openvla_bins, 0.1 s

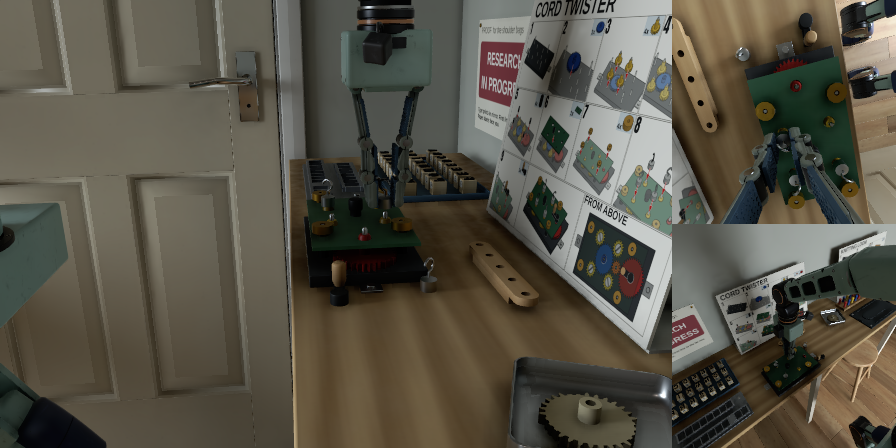R 58 -43 723, 2 95 31, -100 4 -8, 17. Base. Camera 261, -2 -95 -30

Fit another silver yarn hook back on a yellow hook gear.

128 130 129 128 128 128 0 128 128 128
